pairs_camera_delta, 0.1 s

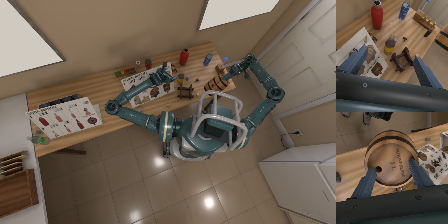R 437 -251 1217, -63 49 60, -65 9 -75, 65. L 18 -271 1134, 44 -36 82, 76 63 -14, 91. Base. Camera 1380, 7 -29 -95

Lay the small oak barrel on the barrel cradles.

R: position x=-29 y=+8 z=+26 rotation rx=-3.5 ry=-6.4 rz=+5.9 grip=+8 | L: position x=+0 y=+0 z=+0 | base forward=+0 left=+0 turn_left=+0.0
